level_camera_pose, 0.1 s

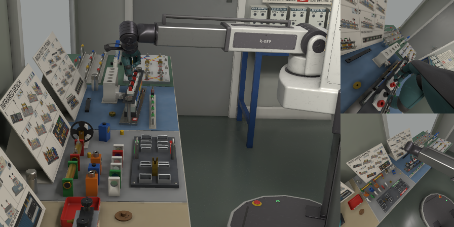R -143 673 2025, 12 99 1, -12 1 99, 44, tips 15 18 122, 24 77 123, 7 77 123, -9 32 77, -19 32 69. Base. Camera 849, 1 38 92, 100 -3 0
R464668756512599501488501599044t500500500i500500500m500500500r500500500l500500500 B500500500

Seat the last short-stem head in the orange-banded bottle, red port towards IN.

R463668763525597506465503594044m500501500
